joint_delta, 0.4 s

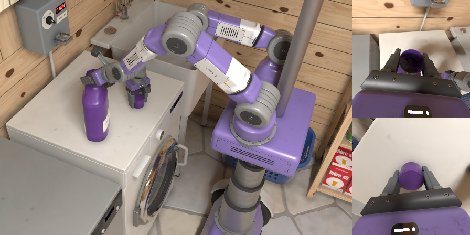R joints -14 79 -12 67 -12 39 48, 549 -50 19, 0 1 -100, 47 88 0, 57. L joints -3 41 -10 103 148 18 6, 644 147 260, 77 -25 -58, -31 -95 -1, 55. Torso joints 372. Camera -48 1140 1206, 24 -68 -69, -92 -39 7

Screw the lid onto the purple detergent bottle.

R480379526574462556387490 L710466761495225398595490
